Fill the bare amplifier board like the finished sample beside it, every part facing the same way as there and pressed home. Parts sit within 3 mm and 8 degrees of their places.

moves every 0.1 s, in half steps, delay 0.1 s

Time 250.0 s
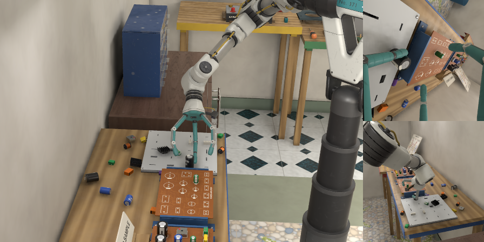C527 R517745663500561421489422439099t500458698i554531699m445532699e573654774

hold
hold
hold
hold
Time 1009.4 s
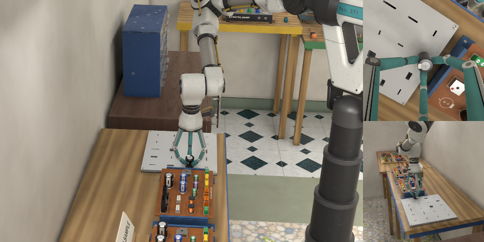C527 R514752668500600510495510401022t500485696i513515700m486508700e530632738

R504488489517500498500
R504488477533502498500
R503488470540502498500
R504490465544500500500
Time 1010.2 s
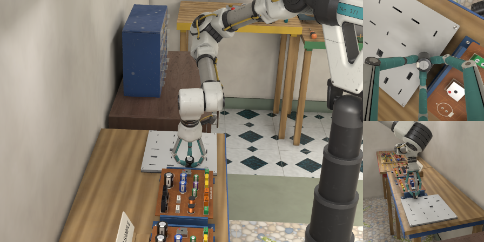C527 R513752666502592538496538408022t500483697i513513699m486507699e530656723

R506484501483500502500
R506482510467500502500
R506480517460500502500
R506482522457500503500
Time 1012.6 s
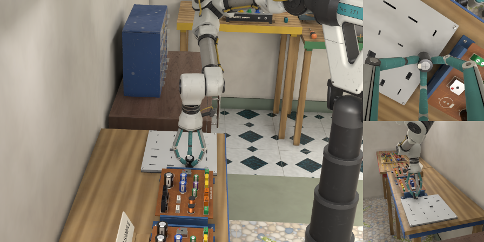C527 R513752668501600510495510401022t500485696i513515700m486508700e531633738

R506486501
R506486501497500501500
hold
hold
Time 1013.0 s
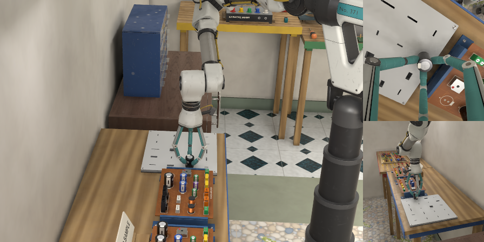C527 R513752669500600505495505400022t500485696i513515700m486508700e531629739

hold
R507486499503500499500
R506486494512500500500
R506486490523502499500
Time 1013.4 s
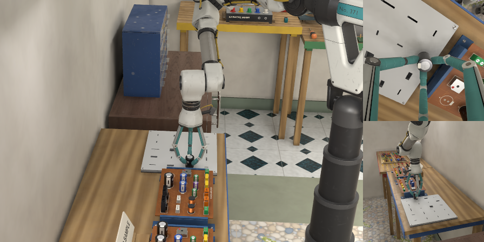C527 R514752669500600505495505400022t500485696i512515700m486508700e531628740

R505486482531502499500
R505488480535500499500
R504490477535500499500
R505490475535500499500
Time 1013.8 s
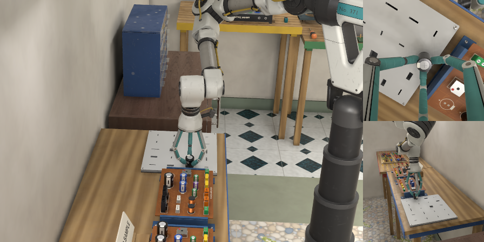C527 R513752668501598519495519402022t500484696i512514699m486507700e531642735

R506490481525500500500
R507488488513500501500
R506486501492500502500
R506484513474502501500
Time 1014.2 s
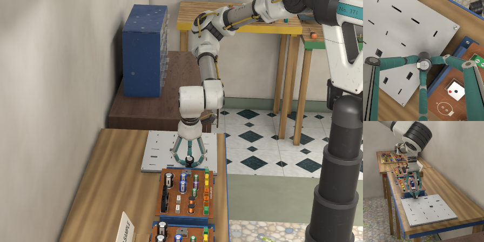C527 R513752667502594534496534406022t500484696i512514699m486507700e531654727

R507482520462502502500
R507482525457502503500
R508484527457500503500
R508486527458500501500
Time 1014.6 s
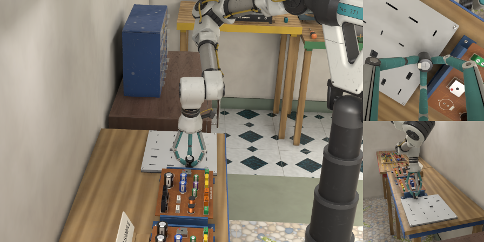C527 R513752668501599516495516401022t500485696i513515700m486508700e532639736

R507486520469500501500
R507488511487500499500
R505488498509500500500
R504488489528502500500
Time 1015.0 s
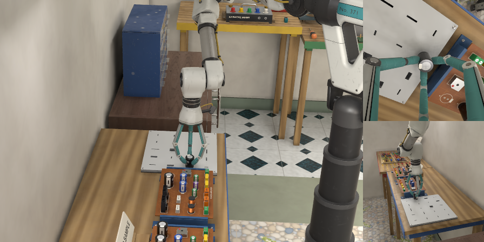C527 R514752669500600497496497400022t500486695i513516700m486509700e531621741

R505488480538502498500
R505490475543502497500
R504490472545500498500
R505492471545500498500
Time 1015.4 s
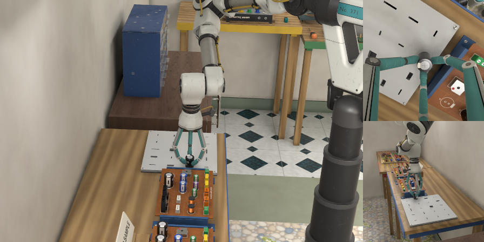C527 R513752668501599515495515401022t500484696i512515700m486508700e532638737

R505492475532500500500
R506490485516500500500i455467470m548474469
R507486499493500501500
R507484511474500501500
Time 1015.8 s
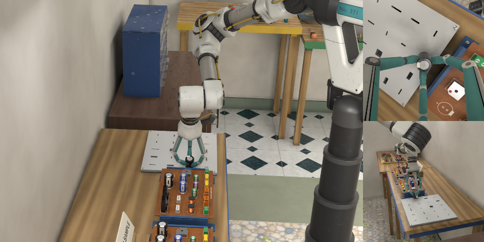C527 R513752667502594533495533406022t500484697i512514699m486507700e532655727

R507482520463500504500
R507482525457500503500t500536484i454466469m549472468
R508484527457500503500
R506486526458502501500
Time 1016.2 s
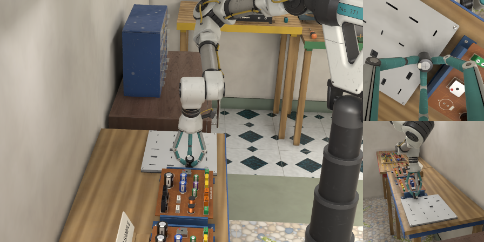C527 R513752668500599516496516401022t500485696i512516700m486508700e532640737

R507488520469502501500
R507488511487500499500
R505488498510500499500
R504488489526502499500
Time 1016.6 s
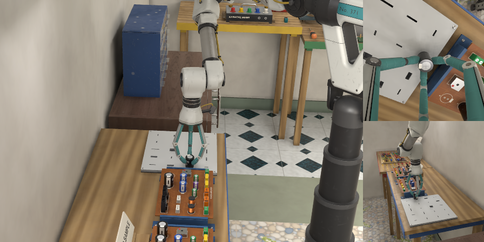C527 R514752669499600497495497400022t500486696i513516700m486509700e531621741

R505488480538502498500
R505488475542500499500
R505490471545500498500
R505492471545500498500i455467470m548473469
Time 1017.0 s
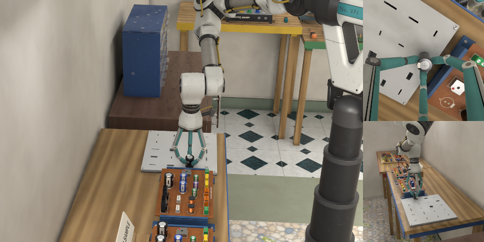C527 R513752668501599515495515401022t500484697i512515700m486507700e533639737

R505492475532500500500
R506490485516500500500
R507486499493502501500
R507484511474502501500
